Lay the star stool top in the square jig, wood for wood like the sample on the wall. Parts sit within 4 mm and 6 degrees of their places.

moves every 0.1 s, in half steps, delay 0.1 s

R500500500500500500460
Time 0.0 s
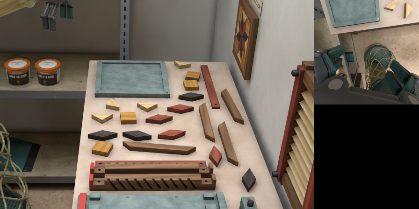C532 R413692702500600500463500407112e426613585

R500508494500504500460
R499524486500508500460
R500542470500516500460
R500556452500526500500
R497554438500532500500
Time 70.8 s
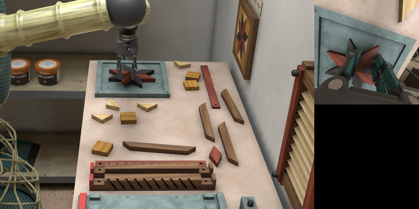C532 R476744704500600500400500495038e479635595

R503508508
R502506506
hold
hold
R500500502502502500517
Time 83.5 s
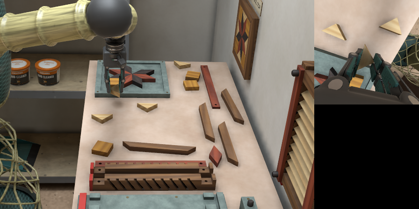C532 R467737669500600500400500492033e470627561

R510498523500534500500e507504517
R512500523500534500500e508506519
R512500523502536500500e504496524
R512498523502536500500e504496522
R510498523500536500500
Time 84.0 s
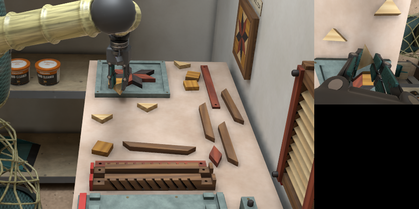C532 R471737676500600500404500529033e472627568

R512500523500534500500
R514500523500534500500
R512500523500536500500
R510500523500536498500
R510498523500536500500
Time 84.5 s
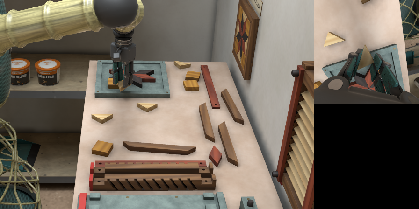C532 R474737682500600500420500560033e473625575

R510500523500534500500
R514500523500534500500
R512500523500536500500
R510500523500536500500
R512500523500536500500
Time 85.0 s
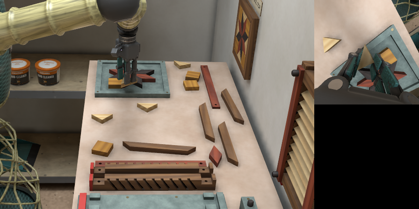C532 R477737688500600500442500582033e474624581

R512500523500536500500
R512498521502536498500
R510498521502534498500
R510500521500534500500
R509506517500532500500
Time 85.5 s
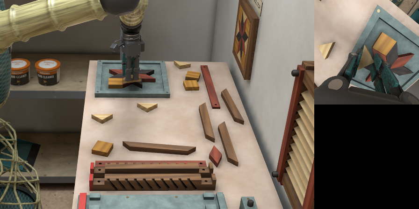C532 R480737694500600500473500596033e474622588

R507510513500526500500e503506516
R503510508500518500500e505510508
R500508504500510500500e502504506
hold
hold
